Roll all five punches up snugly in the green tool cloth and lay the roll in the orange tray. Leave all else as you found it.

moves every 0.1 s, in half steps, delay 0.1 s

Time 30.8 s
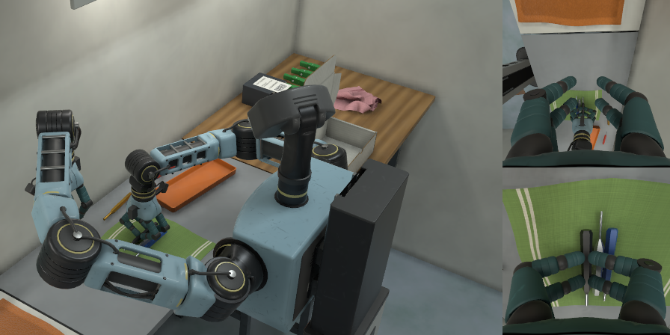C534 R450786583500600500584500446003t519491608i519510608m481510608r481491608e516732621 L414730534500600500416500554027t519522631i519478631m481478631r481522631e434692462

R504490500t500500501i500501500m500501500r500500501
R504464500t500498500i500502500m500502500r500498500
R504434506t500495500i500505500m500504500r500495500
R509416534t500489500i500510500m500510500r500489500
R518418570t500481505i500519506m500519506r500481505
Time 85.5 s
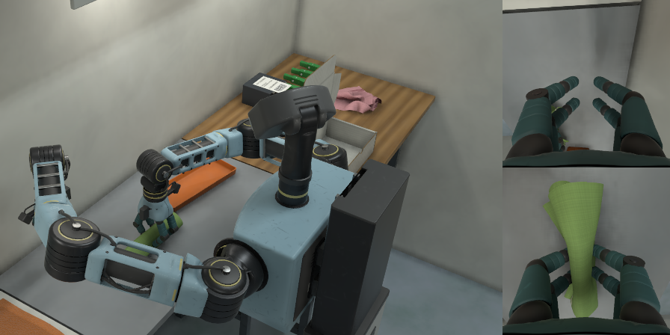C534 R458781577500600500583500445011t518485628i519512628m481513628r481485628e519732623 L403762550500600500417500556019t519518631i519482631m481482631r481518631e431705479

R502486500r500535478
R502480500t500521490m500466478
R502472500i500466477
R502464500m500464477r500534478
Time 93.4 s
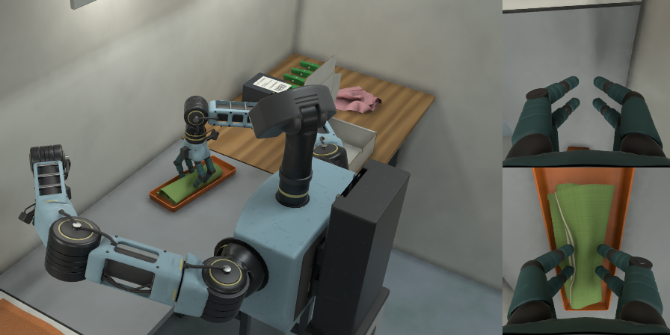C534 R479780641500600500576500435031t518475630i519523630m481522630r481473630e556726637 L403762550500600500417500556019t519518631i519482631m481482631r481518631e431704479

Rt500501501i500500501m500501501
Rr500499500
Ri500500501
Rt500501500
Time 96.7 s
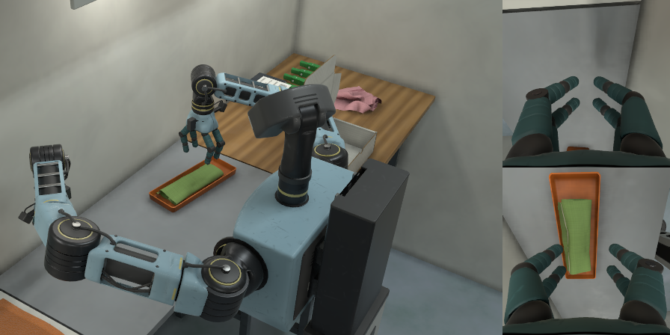C534 R484753638499600500576501435064t518460631i519540631m481540631r481460631e558719638 L403762550500600500417500556019t519518631i519482631m481482631r481518631e431704478

R530452481
R518474488
hold
hold
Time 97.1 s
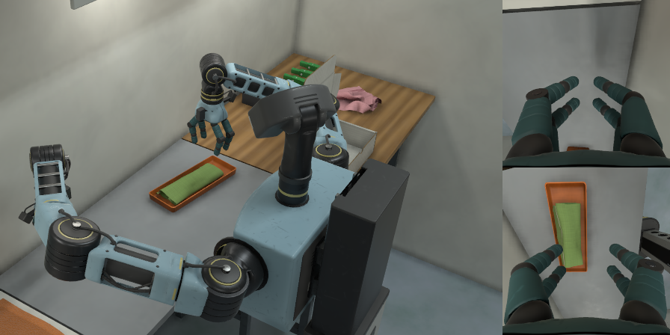C534 R490744635500600500576501435064t518460631i519540631m481540631r481460631e561717638 L403761550500600500417500556019t519518631i519482631m481482631r481518631e431704478

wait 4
R502500500
hold
hold
hold
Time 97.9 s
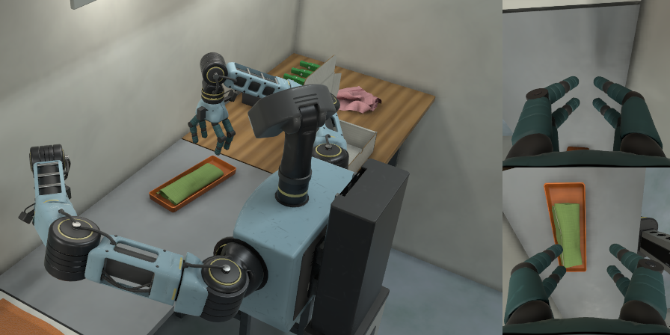C534 R490744635500600500576500435064t518460631i519540631m481540631r481460631e561717638 L403762550500600500417500556019t519518631i519482631m481482631r481518631e431704478

hold
hold
hold
hold
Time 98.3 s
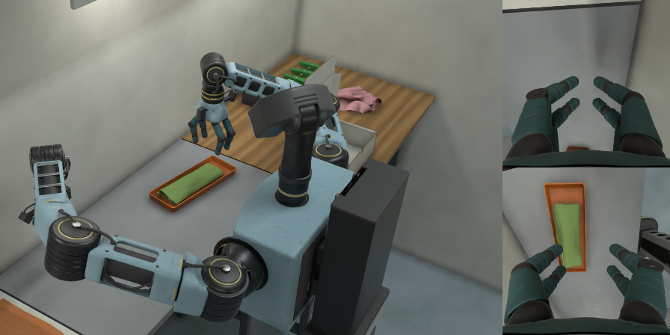C534 R490744635500600500576500435064t518460631i519540631m481540631r481460631e561717638 L403762550500600500417500556019t519518631i519482631m481482631r481518631e431704478

hold
hold
hold
hold
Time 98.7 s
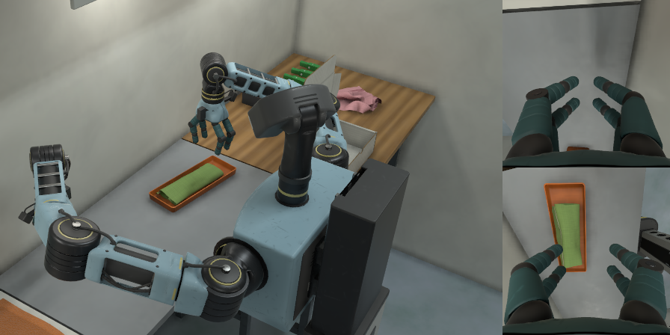C534 R490744635500600500576500435064t518460631i519540631m481540631r481460631e561717638 L403762550500600500417500556019t519518631i519482631m481482631r481518631e431704478

done
